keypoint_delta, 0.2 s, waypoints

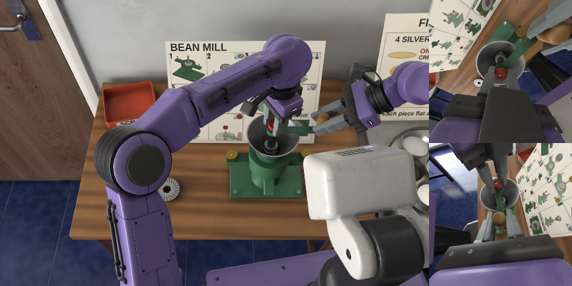R 214 714 505, -77 64 1, 2 0 100, 27. L 115 719 507, 0 100 0, 49 0 -87, 27. Base. Camera 979, -2 84 54, 100 3 0

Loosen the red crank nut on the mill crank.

R500499501501501525500501472 L500501501497499541502499457 B501500500
